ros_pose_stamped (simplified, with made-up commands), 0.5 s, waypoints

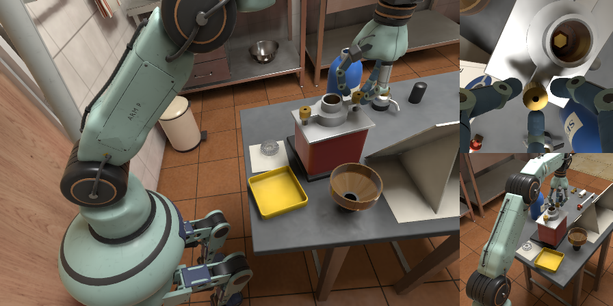R 546 -109 210, -18 5 -98, 28 96 0, 33, tips 0 -24 147, 21 12 146, -21 12 147. Base. Camera 150 -438 583, 15 66 -73, 89 -41 -20
pose: {position: {x: 0.5461, y: -0.1087, z: 0.2102}, orientation: {x: -0.139, y: -0.986, z: -0.011, w: 0.092}}
gripper: {position: 0.0325}
thumb: {thumb_x: 0.0000, thumb_y: -0.0243, thumb_z: 0.1467}
index: {index_x: 0.0206, index_y: 0.0121, index_z: 0.1463}
middle: {middle_x: -0.0214, middle_y: 0.0120, middle_z: 0.1469}
base: {forward: 0.0000, left: 0.0000, turn_left: 0.000}

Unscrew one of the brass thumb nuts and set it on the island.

pose: {position: {x: 0.5458, y: -0.1096, z: 0.2103}, orientation: {x: -0.644, y: -0.760, z: 0.040, w: 0.086}}
gripper: {position: 0.0329}
thumb: {thumb_x: 0.0000, thumb_y: -0.0242, thumb_z: 0.1468}
index: {index_x: 0.0207, index_y: 0.0121, index_z: 0.1464}
middle: {middle_x: -0.0215, middle_y: 0.0125, middle_z: 0.1463}
